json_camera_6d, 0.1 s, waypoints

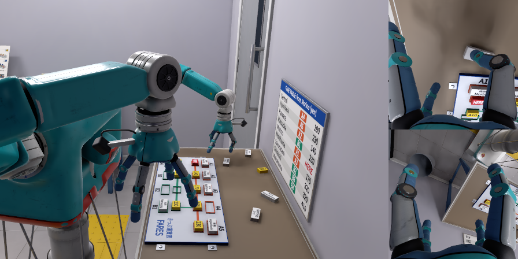R -71 114 594, -3 94 35, 32 -32 89, 126, tips 0 -73 123, 72 0 123, 0 72 123, -72 0 123. L 118 75 1415, -3 94 35, 78 24 -58, 74, tips 0 43 123, 93 0 111, 0 -43 124, -96 0 109. Base. Camera 1435, 3 -94 -35
{"right": {"position": [-0.071, 0.114, 0.594], "rotation": [-0.947, -0.136, 0.289, 0.319, -0.322, 0.892], "gripper": 0.126, "thumb": [0.000, -0.073, 0.123], "index": [0.072, 0.000, 0.123], "middle": [0.000, 0.072, 0.123], "ring": [-0.072, 0.000, 0.123]}, "left": {"position": [0.118, 0.075, 1.415], "rotation": [0.627, -0.251, 0.737, 0.778, 0.243, -0.579], "gripper": 0.074, "thumb": [0.000, 0.043, 0.123], "index": [0.093, 0.000, 0.111], "middle": [0.000, -0.043, 0.124], "ring": [-0.096, 0.000, 0.109]}, "base": [0.000, 0.000, 0.000]}

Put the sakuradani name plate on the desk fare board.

{"right": {"position": [-0.071, 0.114, 0.594], "rotation": [-0.947, -0.137, 0.289, 0.319, -0.321, 0.892], "gripper": 0.126, "thumb": [0.000, -0.073, 0.123], "index": [0.072, 0.000, 0.123], "middle": [0.000, 0.072, 0.123], "ring": [-0.072, 0.000, 0.123]}, "left": {"position": [0.167, 0.069, 1.438], "rotation": [0.429, -0.311, 0.848, 0.903, 0.171, -0.394], "gripper": 0.074, "thumb": [0.000, 0.044, 0.123], "index": [0.095, 0.000, 0.110], "middle": [0.000, -0.044, 0.124], "ring": [-0.096, 0.000, 0.109]}, "base": [0.000, 0.000, 0.000]}
